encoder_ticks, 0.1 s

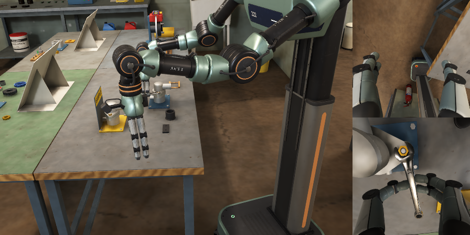R joints 17 33 61 34 -83 -86, 476 -493 67, 0 5 -100, 33 94 5, 8, tips 0 -11 128, 12 13 131, -12 15 131. L joints 52 0 53 0 -104 90, 657 240 257, 0 0 -100, 0 -100 0, 126, tips 0 75 145, 12 -74 147, -12 -74 147. Torso joints 851. Base. Camera 769 1051 745, -25 -85 -46, -95 30 -4
2239,2419,2746,2439,1106,1066,8,0,-11,128,12,13,131,-12,15,131,2636,2048,2649,2047,860,3072,126,0,75,145,12,-74,147,-12,-74,147,851,0,0,2048

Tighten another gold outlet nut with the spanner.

2241,2420,2743,2437,1103,1001,0,0,-3,123,12,2,125,-12,-1,122,2635,2047,2652,2046,858,3072,126,0,75,145,12,-74,147,-12,-74,147,851,0,0,2048
